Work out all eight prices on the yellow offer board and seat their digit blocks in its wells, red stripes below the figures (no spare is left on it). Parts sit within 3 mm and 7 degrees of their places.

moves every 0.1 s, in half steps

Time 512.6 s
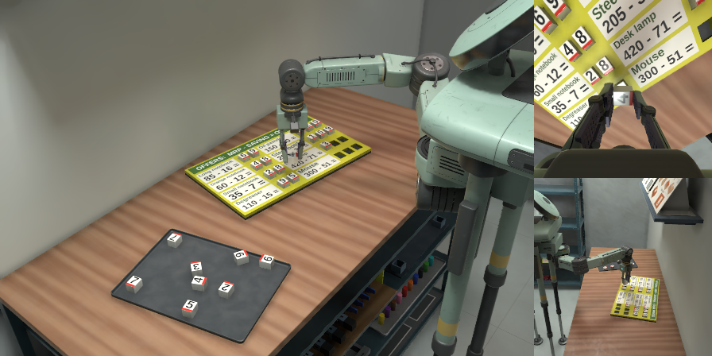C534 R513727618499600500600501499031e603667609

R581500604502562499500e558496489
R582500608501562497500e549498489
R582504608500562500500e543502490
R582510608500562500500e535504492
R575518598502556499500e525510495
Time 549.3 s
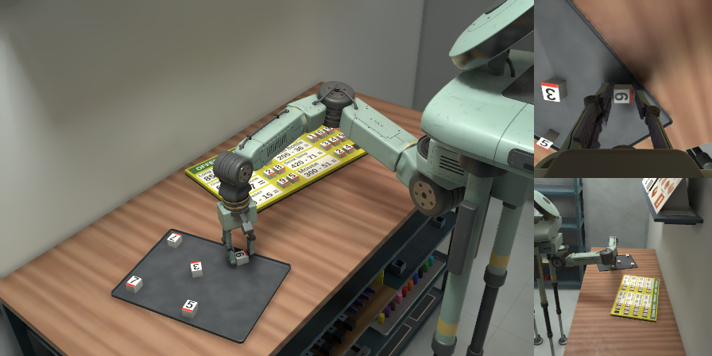C534 R474744530500600500593500537040e538678594

R500510500500500500485
R500504500
hold
hold
hold
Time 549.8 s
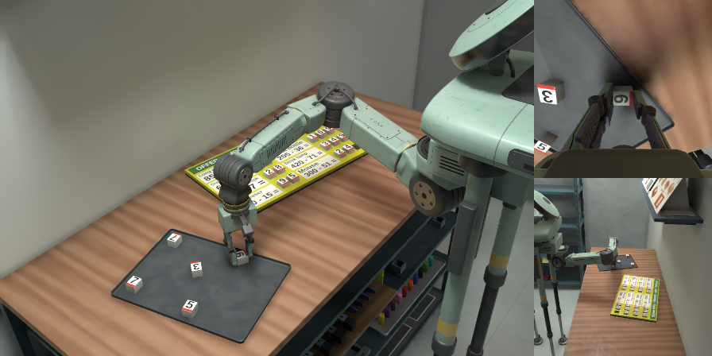C534 R474745530500600500593500537031e538678594

R500500500500500500493
R500498500500500500504
R500480500
R501460502
R509442511500502500500
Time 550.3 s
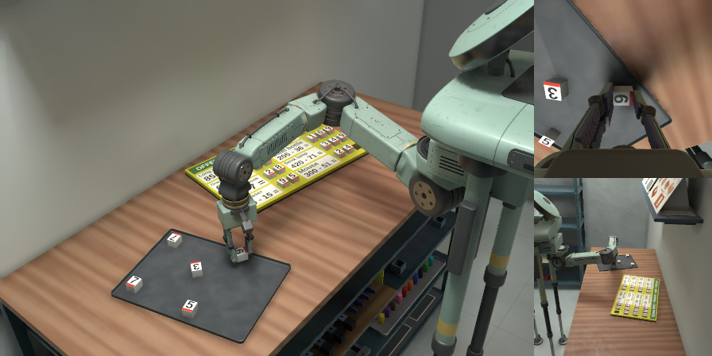C534 R474741530500600500593500537031e538676594

R518434524500506500500e532464512
R534444550500514500500e553466526
R551456572500522500500e580472540
R564474590500526500500
R573484603499530498500
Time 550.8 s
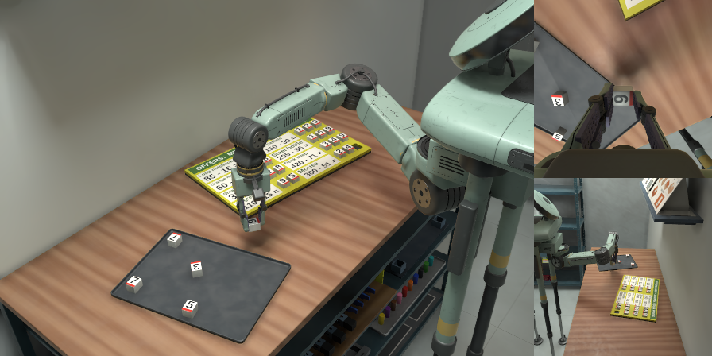C534 R485728545499600500597501523031e555669602

R578494608499532498500e620500543
R579498609501532497500e624498534
R577500606501530497500e621502524
R574502605501530497500e616508516
R577502610502532499500e618508508
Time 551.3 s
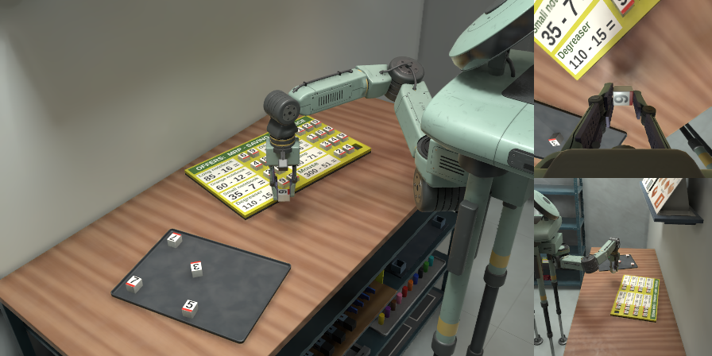C534 R505727573500600500600500495031e588670610

R575500607502532499500e612508500
R575500607500532500500e605510492
R576500609500532500500e600510486
R575500607500530500500e591510482
R575500607502530499500e578508480
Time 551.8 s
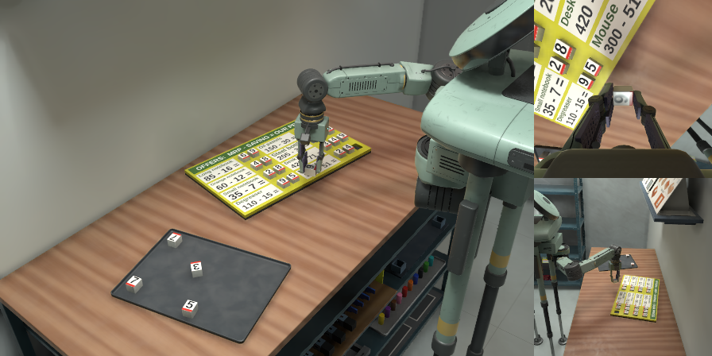C534 R525727601499600499594501466031e616673608

R577500606501532497500e568506478
R578500608501532497500e561506478
R575500607502532499500e553510480
R576502609502532499500e544504480
R575506607502532499500e537508484
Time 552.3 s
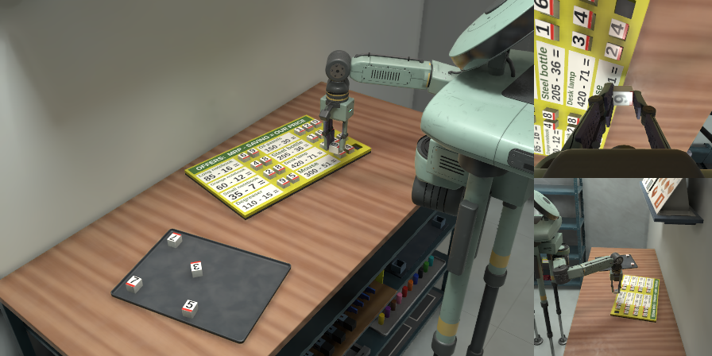C534 R543727627500600499582500443031e631676603

R574512605502530499500e527508487
R568522595502528499500e519516494
R560532583502524499500e512518498
R539540558502516499500e507520501
R525544537502510499500e502524503
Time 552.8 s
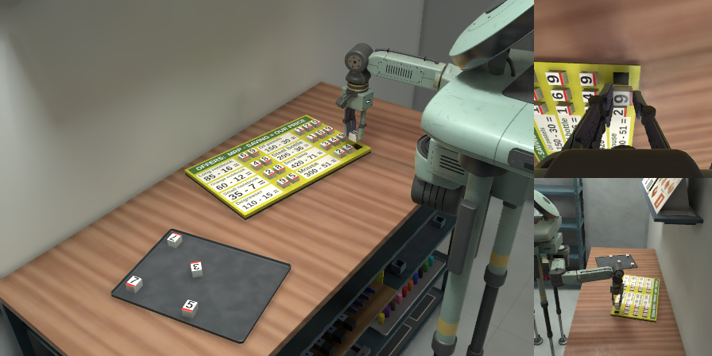C534 R562734653500600499565500424031e636680601

R509528516e503514501
Re502504499
hold
R499500498
R500502500
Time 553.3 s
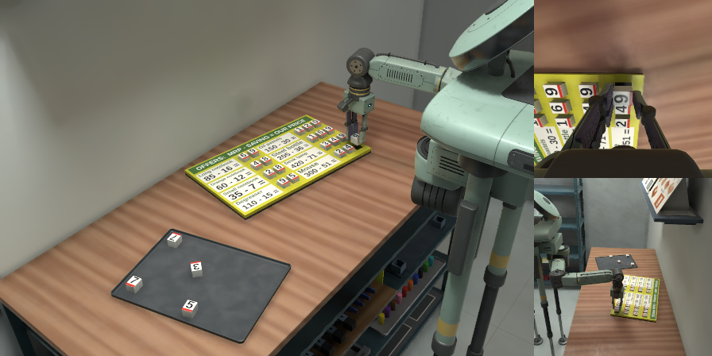C534 R564737655500600500563500423031e636682601

R500506500
R499510498498502501500
R499512498
R500510500
R500510500
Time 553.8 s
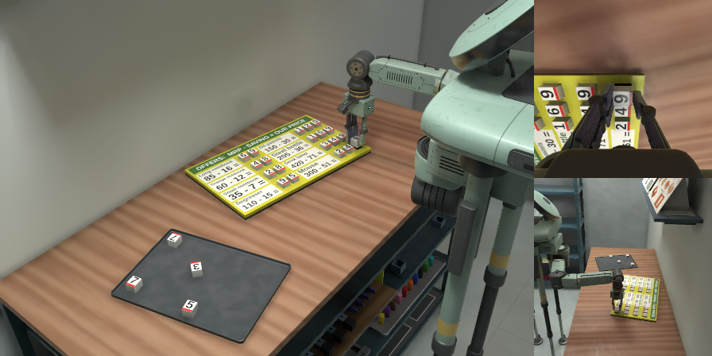C534 R564740654500600499563500422031e636683601

R498510501
R498508501
R500508500
R500508500
R500510500
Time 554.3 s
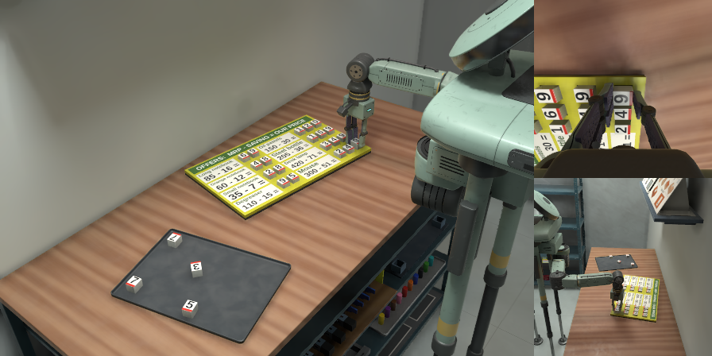C534 R564742654500600499563500422031e637684602

R500512500
R500510500
hold
hold
R499502498500500500510
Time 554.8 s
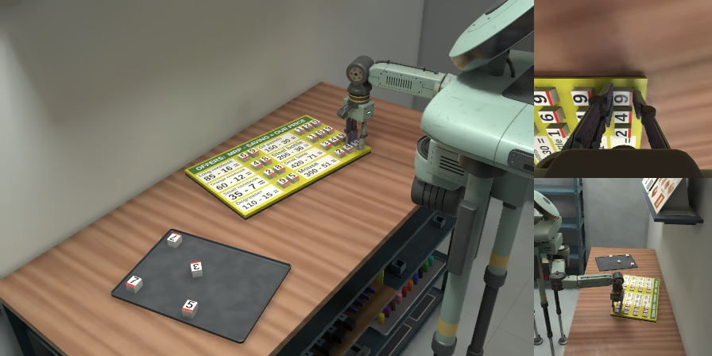C534 R563744655500600500563500422031e637685602

R499502498500500500509
R500502500
hold
R500496500
R500484500
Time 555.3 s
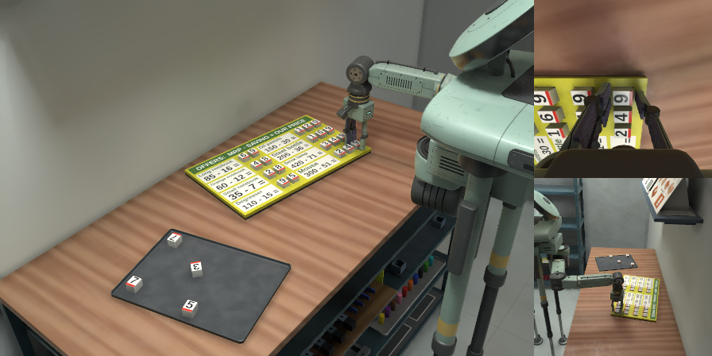C534 R563743654500600499563500422040e637685602

R502466499e499480498
R503452494e505472493
R510444485e513466486
R519450469
R526454456
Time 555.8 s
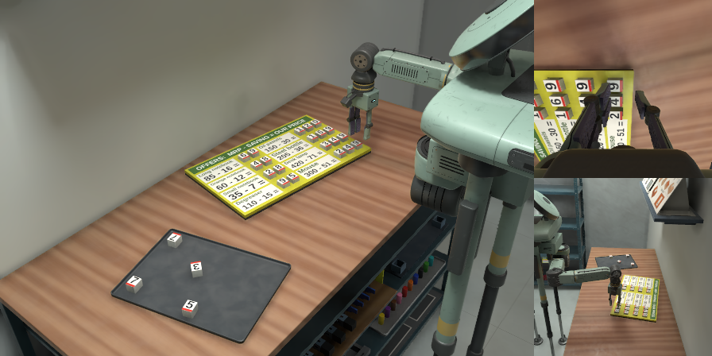C534 R566731650500600500563500422040e639679599

R535440444500500500500
R541418438
R538414440e539456455
R533424448e529460461
R524448464e518472471
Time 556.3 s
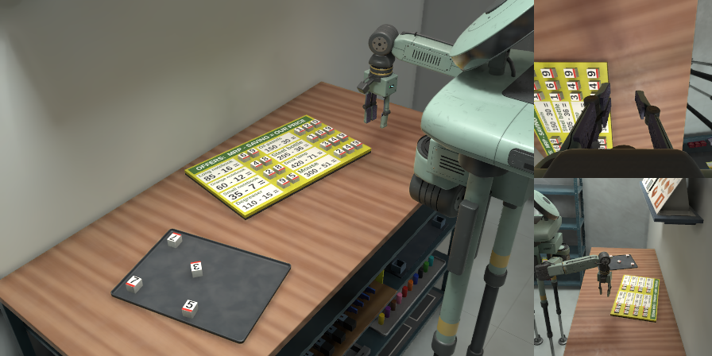C534 R576712635500600501563501422040e650670588

R514466476
R506486490
hold
hold
R500500500
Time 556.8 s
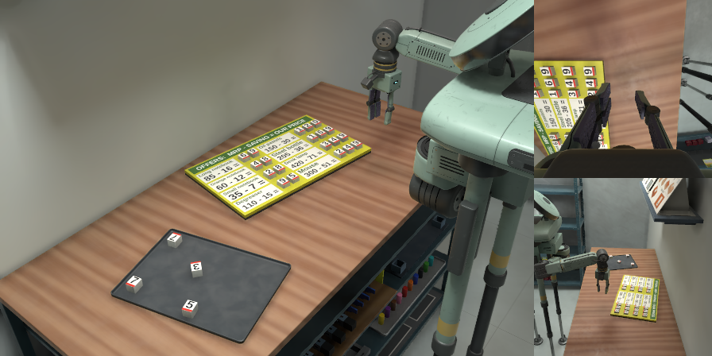C534 R577709633500600500563500422040e651668586

hold
hold
hold
hold
hold
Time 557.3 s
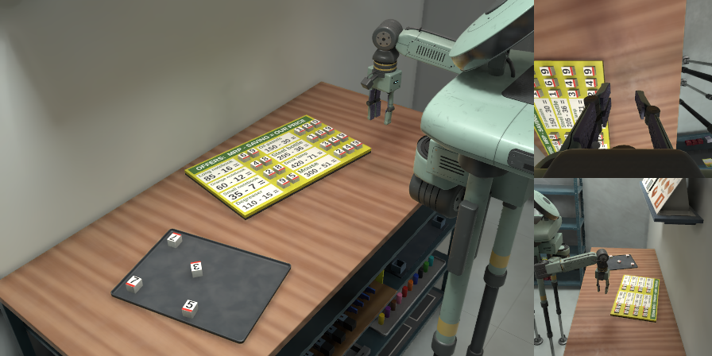C534 R577709633500600500563500422040e651668586

hold
hold
hold
hold
hold
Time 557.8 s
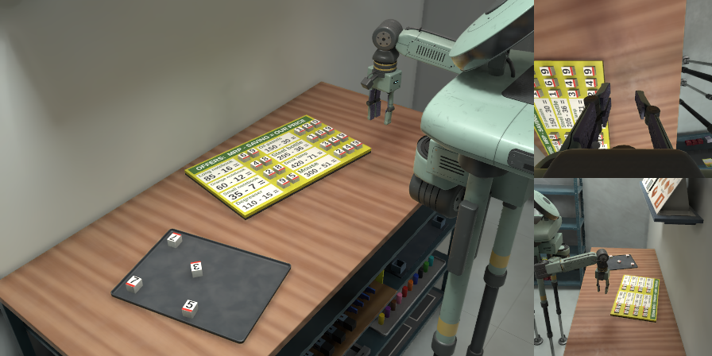C534 R577709633500600500563500422040e651668586

done
